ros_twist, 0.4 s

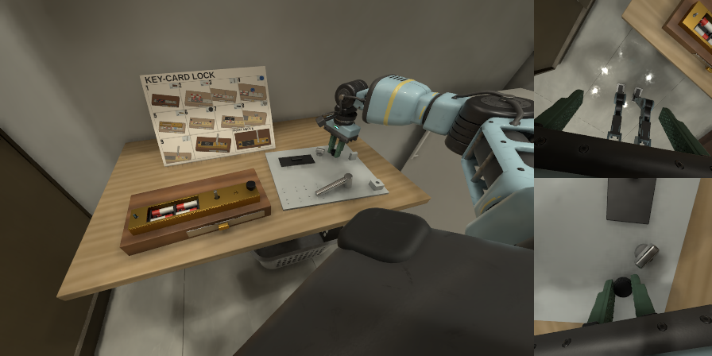R 482 -623 32, 0 0 -100, 98 -20 0, 24. L 404 154 283, 0 0 -100, 0 -100 0, 110. Base. Head -40 43. Camera 198 -54 450, 55 -47 -69, -65 -76 0

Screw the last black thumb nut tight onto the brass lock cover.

right_twist: {linear: {x: 0.027, y: 0.151, z: 0.121}, angular: {x: -0.01, y: 0.01, z: 0.73}}
right_gripper: {position: 0.000}
left_twist: {linear: {x: 0.000, y: 0.000, z: 0.000}, angular: {x: 0.00, y: 0.00, z: 0.00}}
left_gripper: {position: 0.110}
cmd_vel: {linear: {x: 0.000, y: 0.000}, angular: {z: 0.000}}
head: {pan: 0.00, tilt: 0.00}
